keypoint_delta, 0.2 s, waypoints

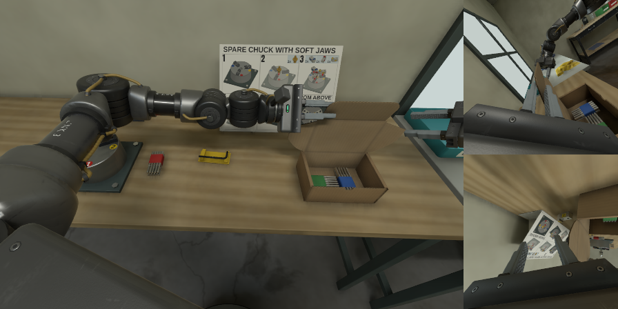R 506 366 458, -59 50 63, -52 36 -78, 53. L 237 295 422, 100 0 -4, -2 75 -66, 16. Base. Head 22 47. Camera 528, 0 73 68, 100 0 0

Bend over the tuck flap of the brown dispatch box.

R500500500 L499502494500502508500502493 B500500500
